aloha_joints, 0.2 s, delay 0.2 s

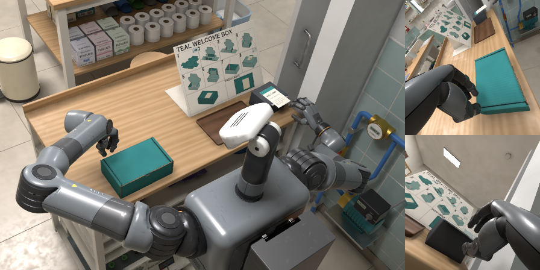R joints -17 58 -7 61 32 51 32, 466 -673 79, 87 -2 -50, 50 0 87, 32, tips 17 22 124, 26 71 125, 6 71 124, -15 71 121. L joints 92 67 -98 106 111 -37 -19, 584 116 165, -2 6 -100, -41 91 6, 15, tips 17 -33 123, 25 -63 124, 6 -66 124, -14 -65 121. Torso joints 745. Base. Camera -357 536 1357, 51 -45 -73, -57 -81 10
[1.610, 1.174, -1.710, 1.853, 1.935, -0.649, -0.338, 0.16, 0.017, -0.033, 0.123, 0.025, -0.063, 0.124, 0.006, -0.066, 0.124, -0.014, -0.065, 0.121, -0.295, 1.015, -0.119, 1.061, 0.554, 0.889, 0.561, 0.34, 0.017, 0.022, 0.124, 0.026, 0.071, 0.125, 0.006, 0.071, 0.124, -0.015, 0.071, 0.121, 0.745, 0.000, 0.000, 0.000]

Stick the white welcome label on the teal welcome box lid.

[1.619, 1.168, -1.722, 1.846, 1.942, -0.644, -0.340, 0.21, 0.017, -0.028, 0.123, 0.025, -0.065, 0.125, 0.006, -0.065, 0.125, -0.015, -0.065, 0.121, -0.216, 1.012, -0.163, 1.001, 0.546, 0.879, 0.572, 0.29, 0.017, 0.027, 0.123, 0.026, 0.068, 0.125, 0.006, 0.070, 0.124, -0.015, 0.069, 0.121, 0.745, 0.000, 0.000, 0.000]
